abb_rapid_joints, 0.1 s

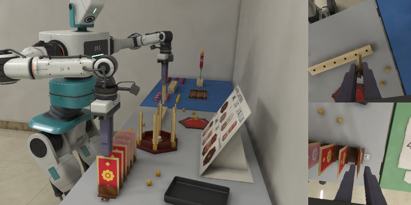R joints 92 72 -88 92 90 -94 9, 451 -449 162, 0 -1 -100, 18 -98 1, 20. L joints 90 88 -78 120 96 -100 31, 341 408 198, 1 1 -100, 3 100 1, 13. Torso joints 313. Base. Camera 869 -1168 559, -33 90 -28, 93 36 3
T_ROB_R: MoveAbsJ [91.5,72.4,-87.9,92.1,90.3,-93.5,9.4], vmax, fine, tool0;
T_ROB_R: g_MoveTo 20.1;
T_ROB_L: MoveAbsJ [90.0,87.7,-78.2,120.2,95.6,-100.1,31.1], vmax, fine, tool0;
T_ROB_L: g_MoveTo 13.3;
Set_torso [313.4];
Set_base [0.0,0.0,0.0];

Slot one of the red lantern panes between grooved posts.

T_ROB_R: MoveAbsJ [91.0,72.5,-88.2,92.2,90.1,-92.8,9.4], vmax, fine, tool0;
T_ROB_L: MoveAbsJ [90.5,80.3,-78.9,124.0,96.5,-99.8,28.4], vmax, fine, tool0;
T_ROB_L: g_MoveTo 0.3;
Set_torso [318.5];
Set_base [-0.2,0.0,0.0];
